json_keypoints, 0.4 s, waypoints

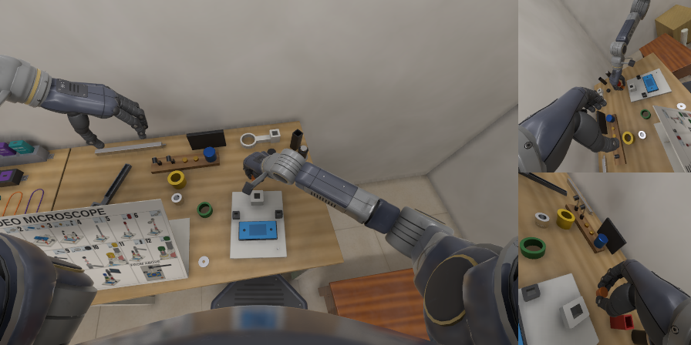R 464 16 95, 0 1 -100, 79 62 1, 13, tips 15 33 124, 23 60 125, 7 61 125, -10 43 56, -22 41 51. L 400 292 392, 0 0 -100, -36 93 0, 69, tips 15 -5 125, 21 -89 126, 4 -89 125, -12 -90 122, -27 -89 109. Base. Head 0 60. Camera 100 1 773, 49 0 -87, 0 -100 0
{"right": {"points": [463.7, 14.9, 215.0, 451.0, 6.1, 94.9, 476.8, 26.3, 95.2], "thumb": [15.3, 32.7, 123.8], "index": [23.1, 59.9, 125.1], "middle": [6.8, 60.9, 124.9], "ring": [-10.1, 43.3, 55.8], "little": [-21.8, 41.5, 51.1]}, "left": {"points": [399.8, 292.0, 511.6, 384.0, 333.5, 391.5, 416.3, 250.0, 391.7], "thumb": [15.1, -4.6, 124.7], "index": [20.9, -89.0, 125.6], "middle": [4.1, -89.1, 125.3], "ring": [-12.4, -90.0, 121.6], "little": [-27.5, -89.2, 108.8]}, "base": [0.0, 0.0, 0.000], "head": [0.000, 1.052]}

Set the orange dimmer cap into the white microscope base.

{"right": {"points": [324.7, -33.6, 216.0, 316.4, -41.0, 96.1, 326.4, -23.7, 96.1], "thumb": [17.5, 61.5, 110.9], "index": [20.7, 44.8, 119.1], "middle": [5.7, 46.8, 117.8], "ring": [-10.3, 43.7, 55.6], "little": [-21.1, 40.6, 51.9]}, "left": {"points": [400.1, 291.6, 511.4, 384.2, 333.6, 391.4, 416.6, 249.8, 391.5], "thumb": [15.3, -4.3, 124.7], "index": [20.9, -88.4, 125.6], "ring": [-12.4, -89.8, 121.6], "little": [-27.5, -89.0, 108.8]}, "head": [0.002, 1.051]}
